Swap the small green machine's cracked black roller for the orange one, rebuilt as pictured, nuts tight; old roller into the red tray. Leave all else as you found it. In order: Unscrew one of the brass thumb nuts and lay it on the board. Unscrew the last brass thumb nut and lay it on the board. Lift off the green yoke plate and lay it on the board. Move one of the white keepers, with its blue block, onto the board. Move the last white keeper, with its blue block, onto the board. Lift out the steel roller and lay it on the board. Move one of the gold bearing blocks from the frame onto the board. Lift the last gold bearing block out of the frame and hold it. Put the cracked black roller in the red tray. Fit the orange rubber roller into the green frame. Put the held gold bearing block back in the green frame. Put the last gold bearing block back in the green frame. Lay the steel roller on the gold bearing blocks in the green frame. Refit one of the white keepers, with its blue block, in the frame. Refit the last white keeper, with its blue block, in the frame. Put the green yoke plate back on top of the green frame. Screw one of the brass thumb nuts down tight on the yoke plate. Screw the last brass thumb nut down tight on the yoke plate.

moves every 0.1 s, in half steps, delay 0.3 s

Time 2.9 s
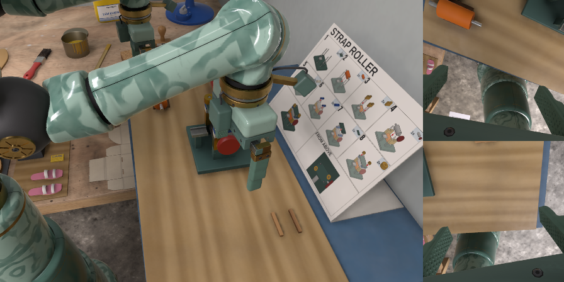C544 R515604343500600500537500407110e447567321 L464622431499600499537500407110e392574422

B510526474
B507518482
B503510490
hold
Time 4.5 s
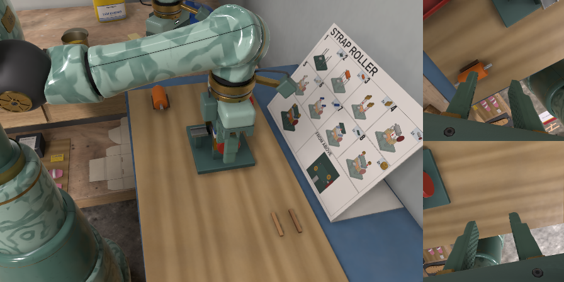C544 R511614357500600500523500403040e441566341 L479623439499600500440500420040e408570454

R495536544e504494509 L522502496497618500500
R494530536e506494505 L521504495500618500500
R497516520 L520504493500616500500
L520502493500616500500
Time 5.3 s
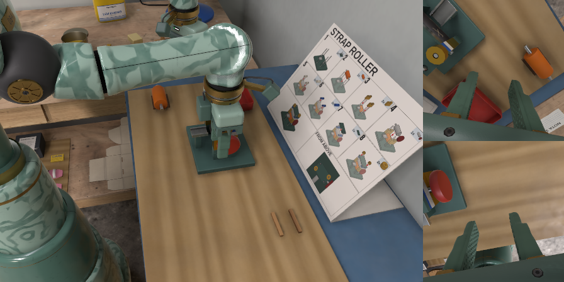C544 R509626371500600500523500403040e442565343 L488625437499600500432499573040e421560461

L512500496499568498500
L503500498499526498500
hold
hold
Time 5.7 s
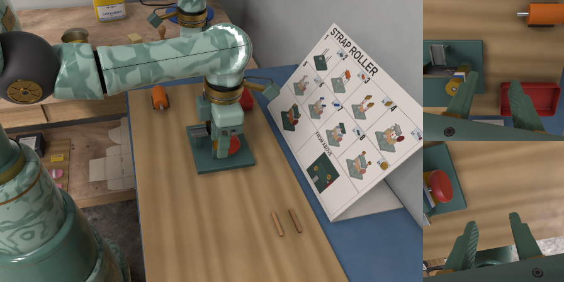C544 R510626371500600500523500403040e442565343 L493626436499600500506500600040e426556460

hold
hold
hold
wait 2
L498498501
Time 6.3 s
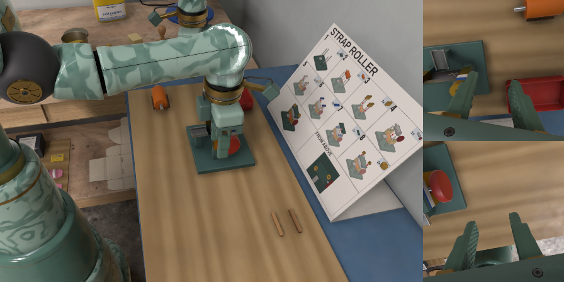C544 R510626371500600500523500403040e442565343 L493626436500600500511500599040e426556460

hold
Re500508497 Le499510498
Re500516497 Le500516500
R499498498e500520497 Le501516504
Re502522496 Le503516508
Re502524496 Le501518509
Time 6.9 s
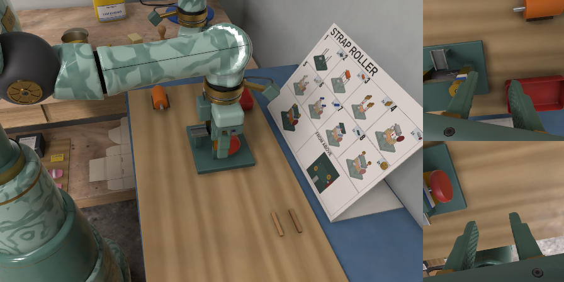C544 R510626371500600500523500403040e442565343 L493626436500600500510500599040e426557460

Re503528498 L500498500e501522509
Re505530496 Le501524509
Re505534494 Le503528510
R500498500e509536491 Le503528510
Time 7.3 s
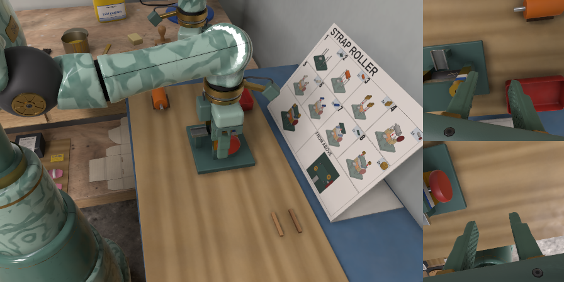C544 R509626370500600500523500403040e442570342 L493626436500600500510500599040e426560462

Re511536492 L499498498e505530511
Re513536491 Le505530511
Re513536491 Le505530511
Re515536489 Le508528511
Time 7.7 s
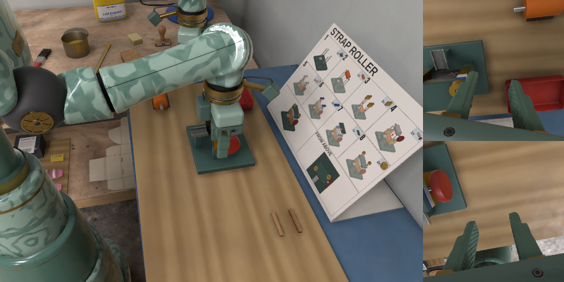C544 R509626371500600500523500403040e443577341 L493626436500600500510500599040e426566464

Re518536487 Le508528511
R500498500e519534486 Le508528511
Re523532484 Le510528510
Re524532482 L498500501e511526512
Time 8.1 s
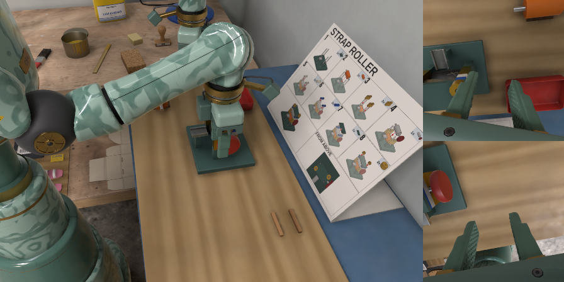C544 R509625370500600500523500403040e445585338 L493626436500600500510500599040e427573467

R500500500e526530478 Le511524512
Re530528476 Le511524512
Re539524465 Le513522511
R500498500e546516451 Le514522512
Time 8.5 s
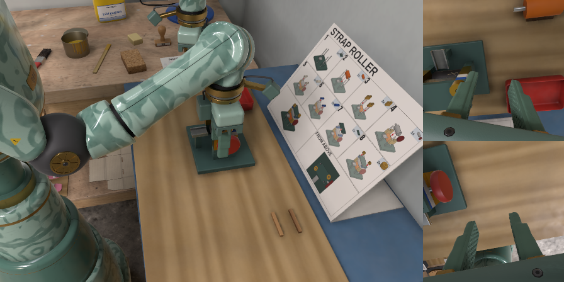C544 R509625370501600500523500403040e449593335 L493626436500600500510500599040e429579469

R500498500e551510448 Le514520512
Re547506453 Le515518514
Re543506461 Le515516514
Re539506469 Le515516514
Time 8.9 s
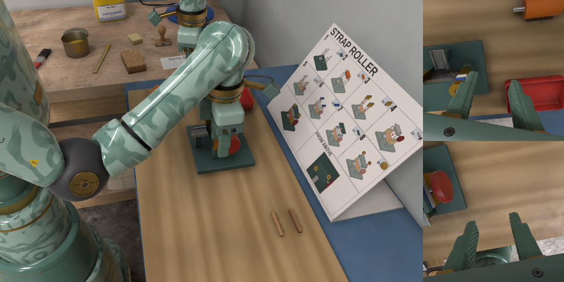C544 R510625371501600500523500403040e457598327 L493626436500600500510500599040e431584472

R500500500e536506474 L497500500e515516514
Re532506479 Le514512512
Re525504484 L500500500e513508511
Re519502489 Le510506507
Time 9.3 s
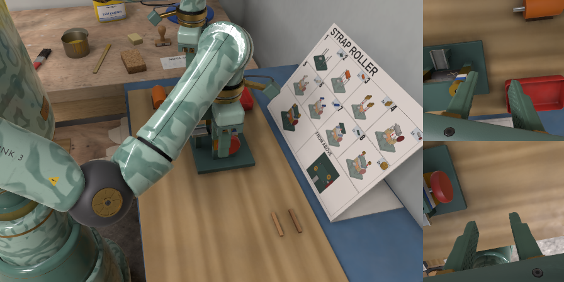C544 R510625371501600500523500403040e467599319 L493626436500600500510500599040e434587475

Re514502492 Le506506505
R498500501
Re506502495 L499502498e505504504
Le504504502
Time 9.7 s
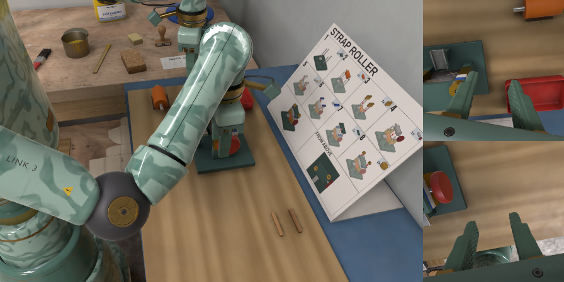C544 R510626370500600500523500403040e472600315 L493626436500600500510500599040e437590477

R499502498
hold
hold
hold
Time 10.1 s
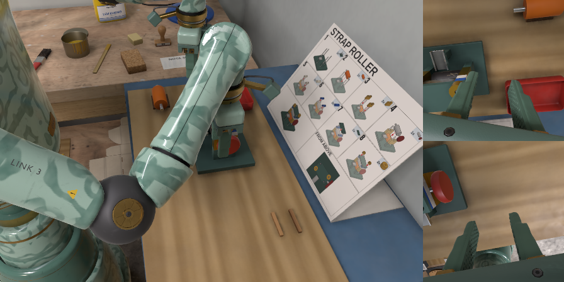C544 R509626371500600500523500403040e474601314 L493626436500600499510501599040e438591478

hold
hold
hold
hold
hold
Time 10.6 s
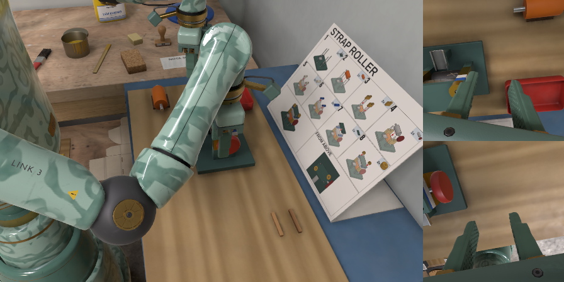C544 R510626370500600500523500403040e474601314 L493626436500600499510501599040e438591478

hold
R500498500 L498498501
Re509498496 Le504500505
Re516500491 Le508502507
Re520504490 Le511506509
Re519504491 L500498500e511506509
Re515502494 L499500498e510506507
R498498501 Le506502505
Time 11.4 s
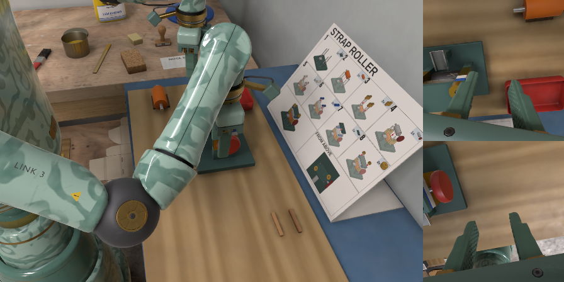C544 R510626371500600500523500403040e475601313 L493626436500600500510500599040e438591479

R497500500
hold
hold
hold
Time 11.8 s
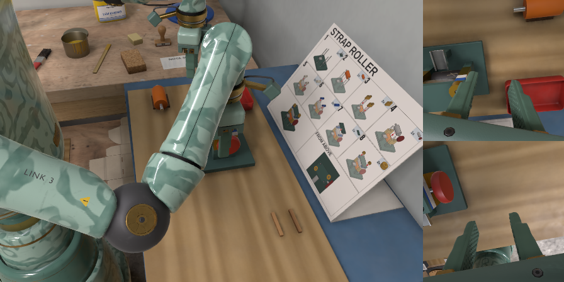C544 R510626371500600500523500403040e479602312 L493626436500600500510500599040e440592481

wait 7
R500500500
hold
R500500500
hold
hold
hold
